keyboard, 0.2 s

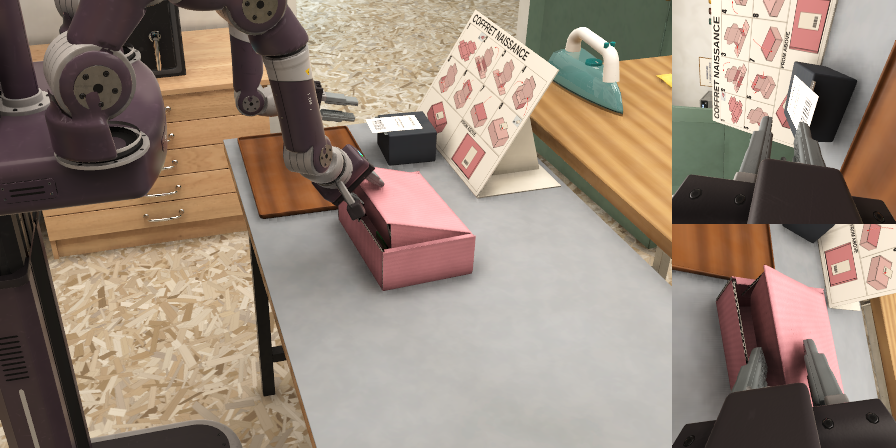R 43 715 1306, 44 64 63, 71 -68 20, 42. L 20 708 1665, 96 20 17, -20 98 -3, 26. Base. Camera 1632, -1 52 86, 100 2 0

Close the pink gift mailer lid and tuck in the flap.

R> a1 r2 k2 j5 z26 L> d4 f21 w5
